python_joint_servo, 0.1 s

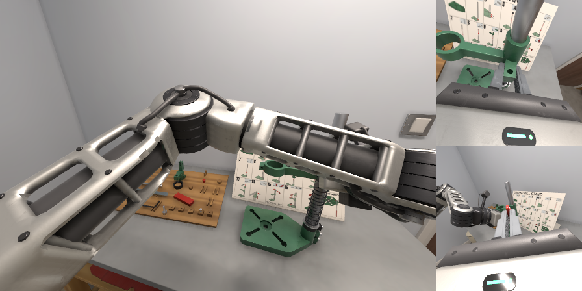R joints 109 99 -88 118 -22 39 -56, 411 -276 369, 60 80 -3, 80 -60 0, 5. L joints 115 -7 -101 89 -122 88 103, 510 -99 246, 85 8 -53, 8 -100 -1, 22. Torso joints 354. Base. Head 22 20. Camera 126 35 448, 87 36 -34, 38 -92 0
right.servo_j([1.897, 1.723, -1.540, 2.059, -0.388, 0.673, -0.969])
right.gripper.move(0.005)
left.servo_j([2.008, -0.115, -1.760, 1.553, -2.133, 1.540, 1.789])
left.gripper.move(0.022)
torso.move(0.354)
base.move(0.000, 0.000, 0.000)
head.move(0.391, 0.351)

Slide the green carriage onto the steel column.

right.gripper.move(0.000)
left.gripper.move(0.033)
